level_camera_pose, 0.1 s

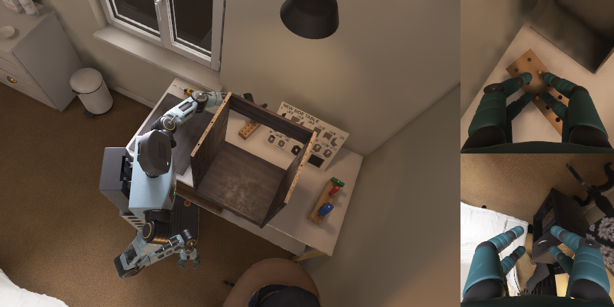R -81 1734 104, 1 87 -50, 100 0 3, 40, tips 19 -28 131, 19 28 131, -19 28 131, -19 -28 131. L 307 1639 978, 40 91 5, 13 0 -99, 15, tips 19 16 131, 19 -16 131, -19 -15 131, -19 15 131. Base. Camera 2448, 7 91 40, 100 -8 0
R480933276501587450600500503040t500500500i500500500m500500500r500500500 L577910494540591505513500401015t500500500i500500500m500500500r500500500 B500500500

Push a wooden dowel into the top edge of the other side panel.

Rr500499500 L577910495540591505513500401009t500495499i500504500m500504500r500496500
